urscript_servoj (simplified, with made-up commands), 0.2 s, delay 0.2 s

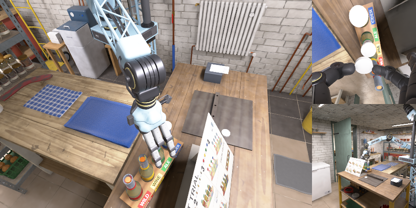R joints -48 57 24 59 -28 68 -6, 542 738 238, 11 -3 -99, 22 98 -1, 36, tips 0 -31 158, 30 106 171, 0 28 160, -30 106 171. Torso joints 647. Base. Camera 743 1008 776, -47 -48 -74, -65 76 -8
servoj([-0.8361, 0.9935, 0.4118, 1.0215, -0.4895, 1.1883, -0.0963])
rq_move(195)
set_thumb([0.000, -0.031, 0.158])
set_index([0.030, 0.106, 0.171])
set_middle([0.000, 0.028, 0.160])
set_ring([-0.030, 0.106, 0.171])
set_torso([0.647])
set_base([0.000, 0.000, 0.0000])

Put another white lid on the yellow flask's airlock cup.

servoj([-0.8505, 1.1358, 0.3929, 0.7274, -0.4895, 1.3117, -0.1839])
rq_move(219)
set_thumb([0.000, -0.028, 0.157])
set_index([0.030, 0.105, 0.171])
set_middle([0.000, 0.024, 0.159])
set_base([0.000, 0.000, -0.0004])
